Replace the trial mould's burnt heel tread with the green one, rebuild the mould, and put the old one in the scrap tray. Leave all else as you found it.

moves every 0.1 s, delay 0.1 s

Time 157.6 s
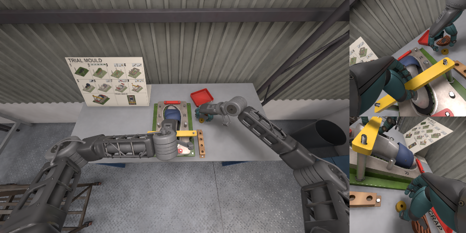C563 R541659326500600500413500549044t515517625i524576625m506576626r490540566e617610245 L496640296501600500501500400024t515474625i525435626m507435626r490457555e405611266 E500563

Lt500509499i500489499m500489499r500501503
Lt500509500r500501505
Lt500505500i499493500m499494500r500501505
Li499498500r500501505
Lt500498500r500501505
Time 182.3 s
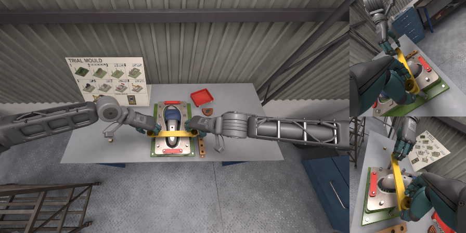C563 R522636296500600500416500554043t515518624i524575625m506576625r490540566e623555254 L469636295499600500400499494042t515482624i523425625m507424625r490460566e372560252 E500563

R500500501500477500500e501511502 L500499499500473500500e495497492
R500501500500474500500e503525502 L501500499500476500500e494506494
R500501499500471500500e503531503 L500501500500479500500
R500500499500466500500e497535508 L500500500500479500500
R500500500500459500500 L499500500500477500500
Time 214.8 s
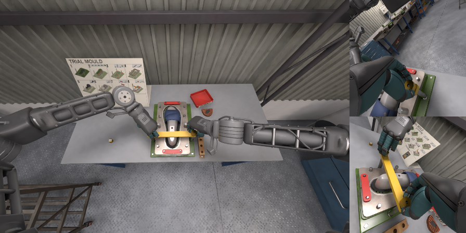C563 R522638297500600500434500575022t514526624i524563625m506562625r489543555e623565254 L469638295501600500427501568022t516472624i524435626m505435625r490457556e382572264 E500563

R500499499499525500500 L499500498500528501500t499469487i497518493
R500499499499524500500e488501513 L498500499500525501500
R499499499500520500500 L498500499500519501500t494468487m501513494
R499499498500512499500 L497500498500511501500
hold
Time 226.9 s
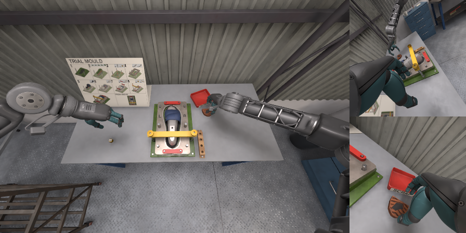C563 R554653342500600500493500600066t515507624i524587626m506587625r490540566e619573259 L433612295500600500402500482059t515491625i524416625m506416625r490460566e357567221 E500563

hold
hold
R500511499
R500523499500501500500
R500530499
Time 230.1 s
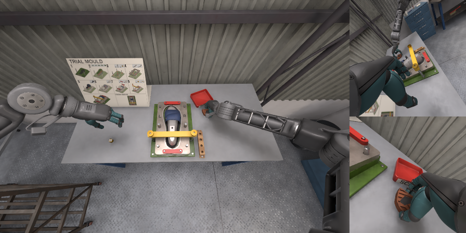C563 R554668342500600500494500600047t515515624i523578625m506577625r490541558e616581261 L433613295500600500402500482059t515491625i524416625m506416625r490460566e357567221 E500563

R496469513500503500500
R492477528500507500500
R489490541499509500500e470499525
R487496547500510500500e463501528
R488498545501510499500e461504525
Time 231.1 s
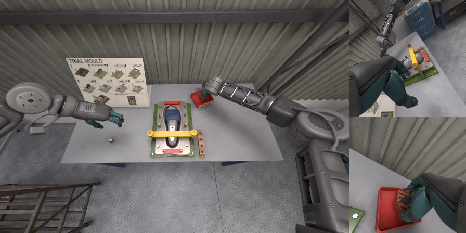C563 R546657369500600500516500599047t515515624i523578625m506577625r490542556e595579276 L433612295500600500402500482059t515491625i524416625m506416625r490460566e357567221 E500563

hold
R500509502
R500517503
R500521502
R500520501
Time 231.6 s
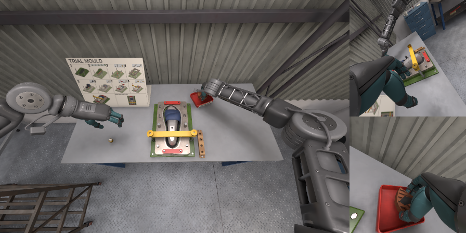C563 R546662370500600500516500599047t515515624i523578625m506577625r490542556e594581276 L433612295500600500402500482059t515491625i524416625m506416625r490460566e357567221 E500563

R500516501
R500510500
R501505500
hold
hold
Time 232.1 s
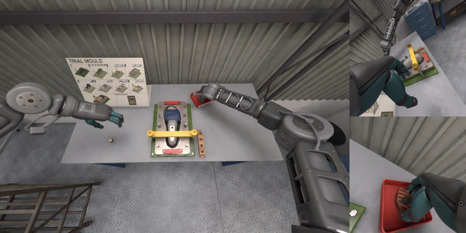C563 R546668370500600500516500599047t515515624i523578625m506577625r490542556e592585276 L433612295500600500402500482059t515491625i524416625m506416625r490460566e357567221 E500563

hold
Rt500515498i500492499m500492498
Rt500501500i500499500m500499500
Rt500498500i500502500m500502500
Rt500496500i500505500m500504500
Rt500493500i500509500m500508500r500499502
Ri500507500m500508500r500499505
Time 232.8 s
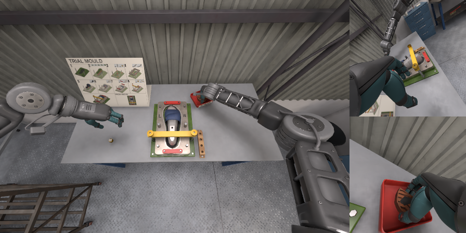C563 R546668370500600500516500599054t515512624i524581625m506580625r490542556e592585276 L433612295500600500402500482059t515491625i524416625m506416625r490460566e357567221 E500563

Rt500497500i500503500m500504500r500499505
Rr500499506
Rt500501500i500499500r500499505
Rr500499504
Rr500500503
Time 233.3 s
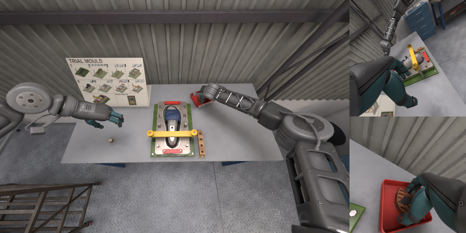C563 R546668370500600500516500599063t515508624i524586625m506586625r490540564e592585276 L433612295500600500402500482059t515491625i524416625m506416625r490460566e357567221 E500563

hold
R499494500
R499484500
R500471498e509482499
R501460494e515476496
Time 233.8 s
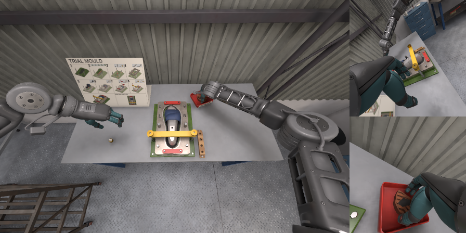C563 R546663370500600500516500599063t515508624i524586625m506586625r490540566e593584276 L433612295500600500402500482059t515491625i524416625m506416625r490460566e357567221 E500563

R501459484t500488500i500512500m500512500e521477493
R500465470t500480499i500520499m500521500e528480487
R500471460e530482484 Le500499500
R501472458e528482483
R500472459
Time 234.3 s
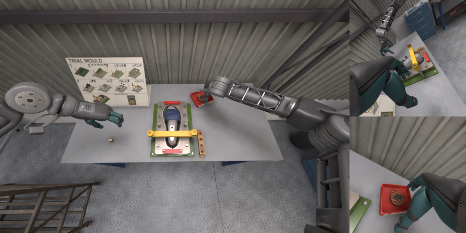C563 R546644356500600501516499599096t515489623i524605625m506605625r490540566e605572271 L433612295500600500402500482059t515491625i524416625m506416625r490460566e357567221 E500563

R500473458 L500501500
R500473458
R500474459
R500477465e514489485
R500484474
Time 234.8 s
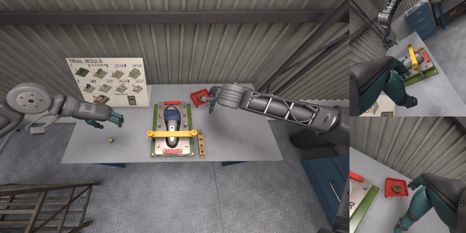C563 R546629333500600501516499599096t515488623i524606624m506606625r490540566e618566260 L433612295500600500402500482059t515491625i524416625m506416625r490460566e357567221 E500563

R500490485
R500496494
hold
hold
hold
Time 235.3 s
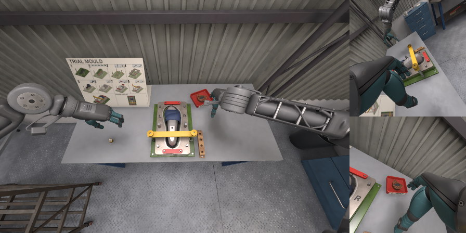C563 R547626328500600500516500599096t515488623i524606624m506606625r490540566e621563257 L433613295500600500402500482059t515491625i524416625m506416625r490460566e357567221 E500563

hold
hold
hold
hold
hold
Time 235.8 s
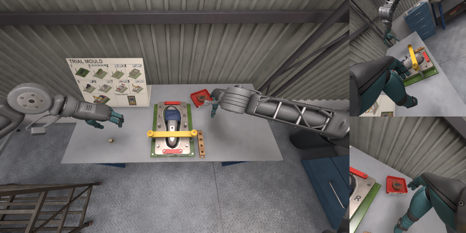C563 R547626328500600500516500599096t515488623i524606624m506606625r490540566e621563257 L433613295500600500402500482059t515491625i524416625m506416625r490460566e357567221 E500563

done
